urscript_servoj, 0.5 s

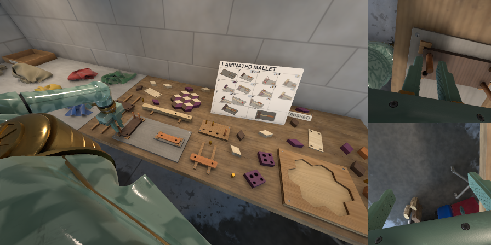R joints 109 84 -112 118 -123 98 -107, 368 -415 145, 0 0 -100, 93 36 0, 110. L joints 109 115 -120 107 104 -87 -50, 227 589 64, 0 1 -100, 94 34 1, 22. Torso joints 357. Base. Camera 119 54 555, 52 46 -72, 67 -75 0
servoj([1.8986, 1.4736, -1.9562, 2.0626, -2.1443, 1.7022, -1.8641]) # right
rq_move(0) # right
servoj([1.9001, 2.0070, -2.1026, 1.8648, 1.8200, -1.5259, -0.8684]) # left
rq_move(205) # left
set_torso([0.357])
set_base([0.000, 0.000, 0.0000])

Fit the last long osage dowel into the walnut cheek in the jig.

servoj([1.9004, 1.4729, -1.9552, 2.0614, -2.1437, 1.7048, -1.8659]) # right
servoj([1.8394, 1.9859, -1.8880, 1.9688, 1.9690, -1.7287, -0.6945]) # left
set_base([0.000, 0.000, 0.0001])
